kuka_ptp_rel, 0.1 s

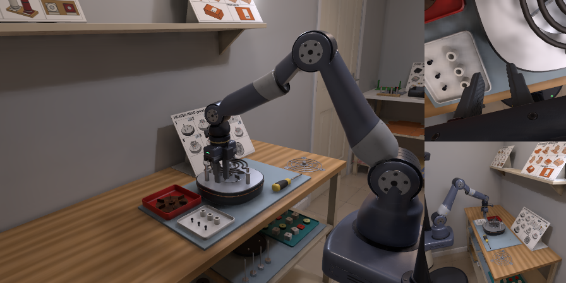R joints -15 39 78 -1 63 16, 538 123 133, 0 -1 -100, -2 -100 1, 31. Torso joints 539. Base. Camera -108 803 571, 67 -67 -31, -72 -69 -5

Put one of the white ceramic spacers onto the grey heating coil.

PTP_REL {A1 -2.30, A2 0.44, A3 1.46, A4 0.01, A5 -1.89, A6 2.31}
